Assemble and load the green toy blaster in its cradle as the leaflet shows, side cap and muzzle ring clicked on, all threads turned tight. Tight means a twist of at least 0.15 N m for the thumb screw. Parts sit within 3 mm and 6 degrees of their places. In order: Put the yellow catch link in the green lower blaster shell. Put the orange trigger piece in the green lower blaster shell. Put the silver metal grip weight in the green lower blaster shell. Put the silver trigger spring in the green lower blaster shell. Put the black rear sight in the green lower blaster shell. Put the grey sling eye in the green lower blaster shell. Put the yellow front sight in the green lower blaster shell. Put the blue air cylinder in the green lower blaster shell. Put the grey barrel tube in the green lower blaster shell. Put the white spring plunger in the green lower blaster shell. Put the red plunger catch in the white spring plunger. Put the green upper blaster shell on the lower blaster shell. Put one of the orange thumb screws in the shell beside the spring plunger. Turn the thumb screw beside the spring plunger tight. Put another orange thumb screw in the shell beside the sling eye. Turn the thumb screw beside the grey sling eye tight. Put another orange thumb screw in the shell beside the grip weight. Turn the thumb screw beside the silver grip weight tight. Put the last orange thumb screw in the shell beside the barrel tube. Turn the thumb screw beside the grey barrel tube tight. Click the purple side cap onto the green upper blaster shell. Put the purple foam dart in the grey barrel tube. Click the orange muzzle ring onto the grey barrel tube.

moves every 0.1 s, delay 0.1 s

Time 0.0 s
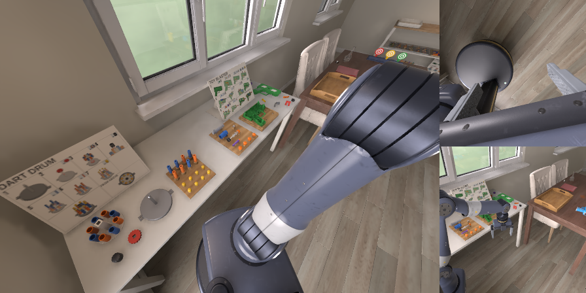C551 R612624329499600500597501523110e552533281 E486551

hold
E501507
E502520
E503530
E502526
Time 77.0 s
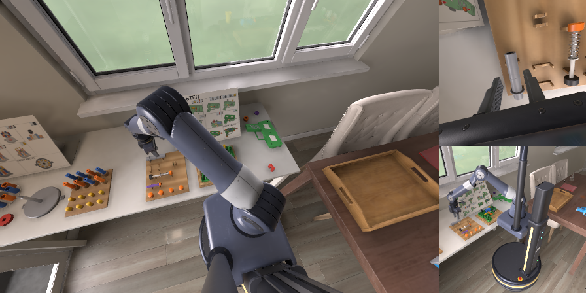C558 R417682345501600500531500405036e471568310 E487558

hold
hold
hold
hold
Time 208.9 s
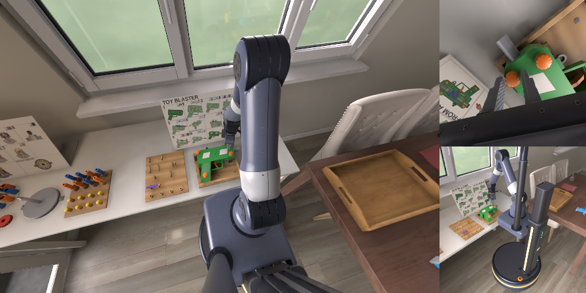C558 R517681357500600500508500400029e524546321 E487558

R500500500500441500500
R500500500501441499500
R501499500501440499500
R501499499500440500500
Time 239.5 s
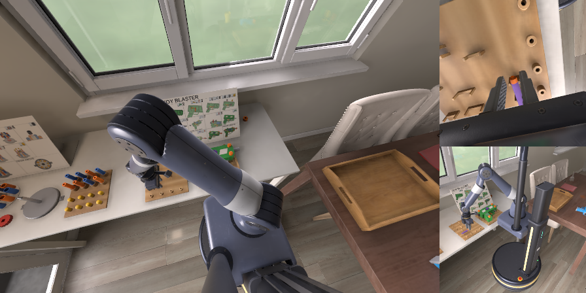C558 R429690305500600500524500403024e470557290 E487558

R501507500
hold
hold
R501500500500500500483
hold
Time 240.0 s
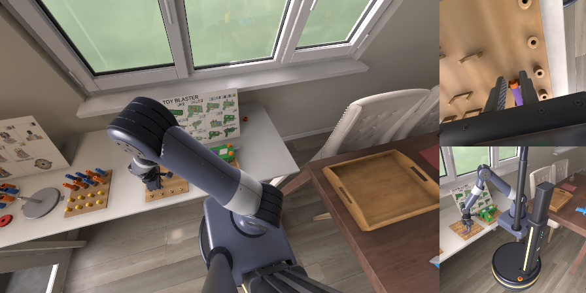C558 R429692305500600500524500403024e469560291 E487558

hold
hold
R501497499
R501489500
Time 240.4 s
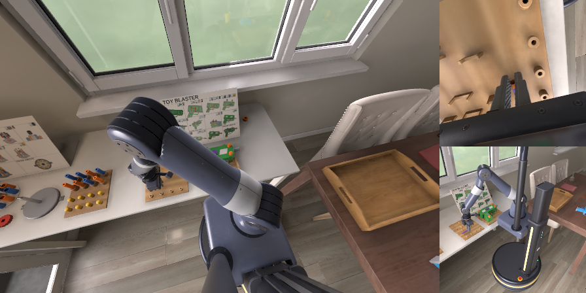C558 R429692305500600500524500403009e469560291 E487558

R501479500
R501465500500500500497
R504454501
R518455507500500499500
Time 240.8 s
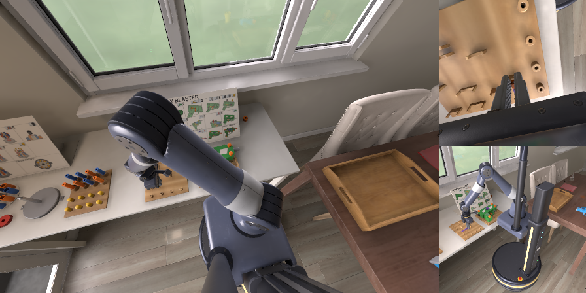C558 R429684305500600500524500403008e473554289 E487558

R535463515501500497500
R549479521501500496500
R556494524501500495500
R559500526501500494500
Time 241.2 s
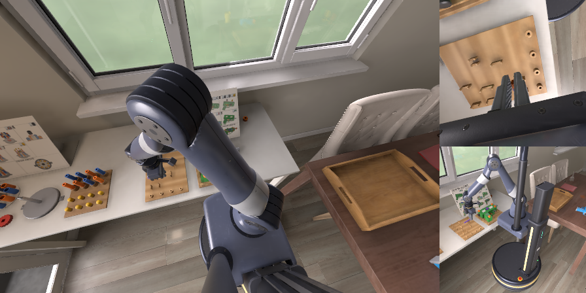C558 R442668311503600501524500403007e488543289 E487558

R561500526501500494500
R560500525501500495500
R560500526502500494500
R562500527502500494500
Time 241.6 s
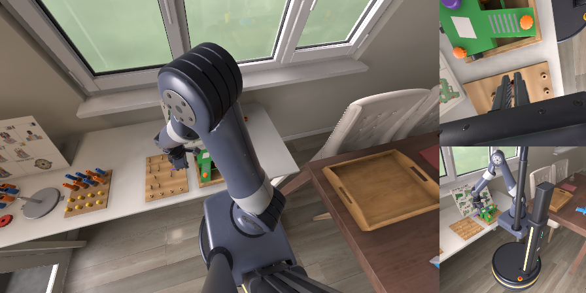C558 R467668321510599502524499403007e499538293 E487558

R560500526501500494500
R560500526502500494500
R561500526502500494500
R561500526502500494500
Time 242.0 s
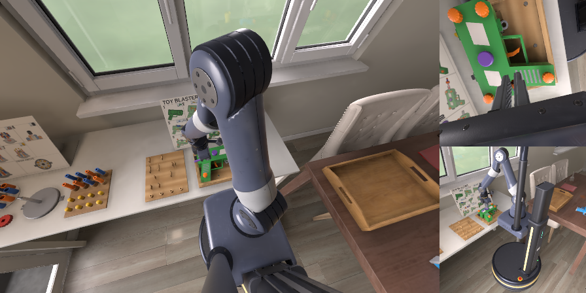C558 R496668334519598504524499403007e511536300 E487558

R561500526502500494500
R561500526502500494500
R561499527502500494500
R560499527501500494500
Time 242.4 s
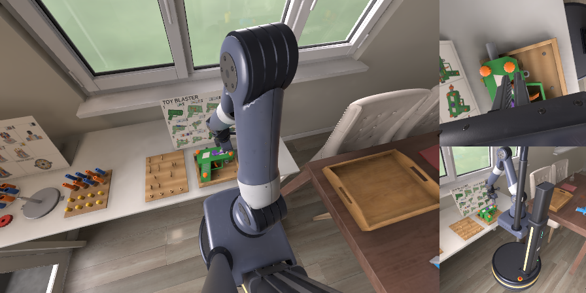C558 R519668343526597505524499403007e519536304 E487558

R558502525501500494500
R542513518
R525523511501500497500
R512525506501500498500
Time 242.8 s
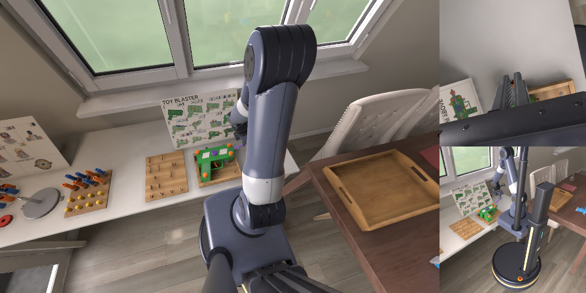C558 R541670353532595506523499403007e528539312 E487558

R503518502
R500509500
R500503500
hold
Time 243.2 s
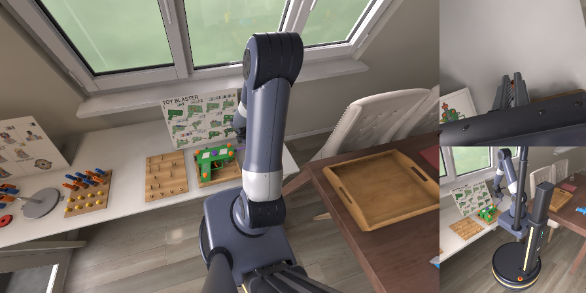C558 R544678354533594507523499403007e528544319 E487558

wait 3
R500500499
hold
R500500499
hold
hold
R507499504
R514500510501501500500
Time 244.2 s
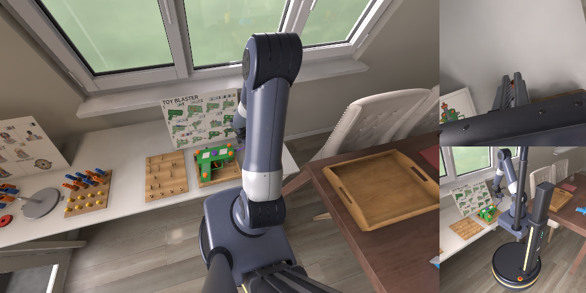C558 R545678355533594507524499403007e528544320 E487558

R516505512
R515509512500501500500
R510512509500501500500
R504513505
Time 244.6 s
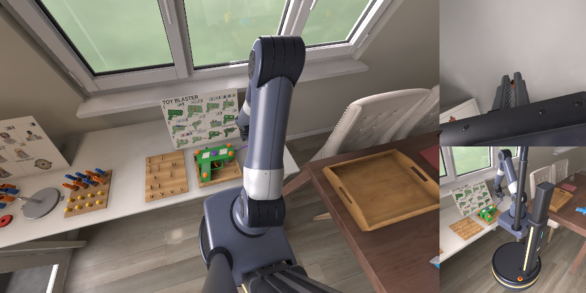C558 R551681360533594507522499402007e532547323 E487558

R499509502
R496505499
R495502498
R495501498
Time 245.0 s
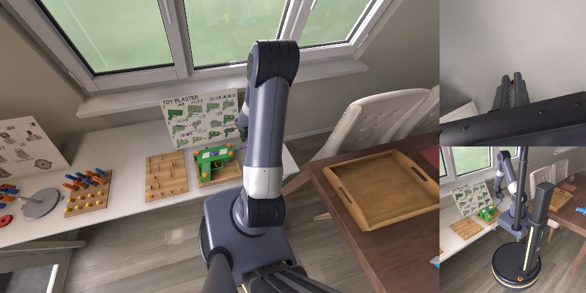C558 R550685361533594507522500402007e532550327 E487558

R497499499
R499498499
R499496499
R499496499
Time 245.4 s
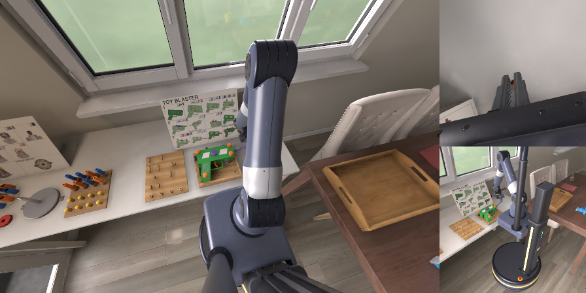C558 R549685360533594507522500402007e531550327 E487558

R499496499
R499497499
R498500499499500503500
R498504499499500506500
